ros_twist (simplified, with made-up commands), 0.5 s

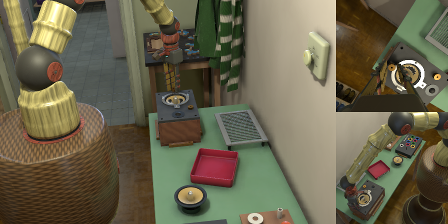R 506 480 156, 0 0 -100, 47 -88 0, 32. Base. Camera 187 -1089 956, 15 85 -50, 97 -22 -7

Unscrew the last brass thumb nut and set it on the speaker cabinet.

twist: {linear: {x: 0.000, y: 0.000, z: 0.002}, angular: {x: -0.01, y: -0.01, z: -2.09}}
gripper: {position: 0.032}
cmd_vel: {linear: {x: 0.000, y: 0.000}, angular: {z: 0.000}}
